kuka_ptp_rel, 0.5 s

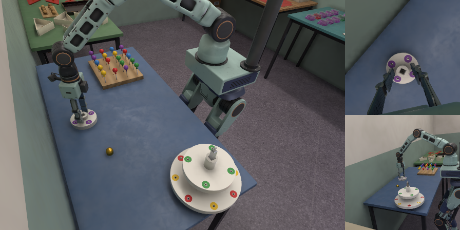R joints 11 57 3 78 -3 45 22, 616 -95 44, 0 0 -100, -49 -87 0, 55. Torso joints 381. Base. Camera 648 637 701, -40 -59 -70, -86 51 7

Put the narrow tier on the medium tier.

PTP_REL {A1 0.01, A2 -0.11, A3 0.00, A4 0.03, A5 0.01, A6 0.08, A7 -0.01}
GRIP(28.2)
